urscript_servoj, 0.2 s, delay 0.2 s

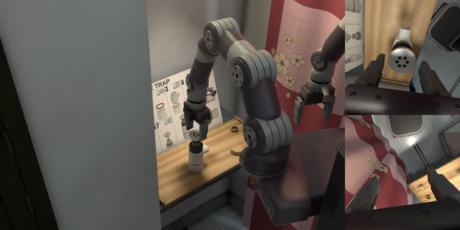R joints -29 0 22 132 0 25 29, 272 -72 332, 0 0 -100, 0 100 0, 94. L joints 13 32 36 87 0 24 101, 444 278 202, 1 0 -100, -91 -42 -1, 68. Torso joints 871. Base. Camera -700 585 1182, 78 -15 -61, -21 -98 -2
servoj([-0.5061, 0.0077, 0.3877, 2.3090, -0.0022, 0.4379, 0.5081]) # right
rq_move(0) # right
servoj([0.2286, 0.5558, 0.6300, 1.5216, 0.0071, 0.4224, 1.7702]) # left
rq_move(71) # left
set_torso([0.871])
set_base([0.000, 0.000, 0.0000])

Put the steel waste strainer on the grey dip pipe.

servoj([-0.5061, 0.0084, 0.3875, 2.3081, -0.0021, 0.4383, 0.5081]) # right
servoj([0.3530, 0.3568, 0.6623, 1.7080, -0.0097, 0.4069, 1.6610]) # left
rq_move(38) # left
set_base([0.000, 0.000, 0.0001])
